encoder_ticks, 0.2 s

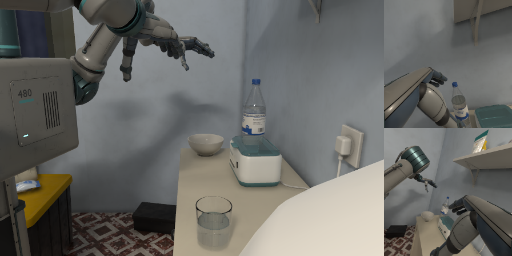R joints 142 54 62 116 7 -47 -17, 385 32 395, -27 56 -79, 40 81 43, 93, tips 15 -10 122, 21 103 119, 4 105 123, -13 105 119, -28 101 98. L joints 142 -2 -97 116 -109 114 64, 346 559 387, 62 -17 -77, -71 -55 -45, 93, tips 15 10 122, 21 -103 119, 4 -105 123, -13 -106 119, -28 -102 98. Torso joints 766. Camera 653 -533 412, -28 93 -25, 96 29 1
3668,2660,2755,3369,2122,1517,1859,93,15,-10,122,21,103,119,4,105,123,-13,105,119,-28,101,98,3658,2031,950,3373,805,3341,2779,93,15,10,122,21,-103,119,4,-105,123,-13,-106,119,-28,-102,98,766

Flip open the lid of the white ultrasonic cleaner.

3668,2660,2755,3369,2122,1517,1859,93,15,-10,122,21,103,119,4,105,123,-13,105,119,-28,101,98,3658,2031,950,3373,805,3341,2779,93,15,10,122,21,-103,119,4,-105,123,-13,-106,119,-28,-102,98,766
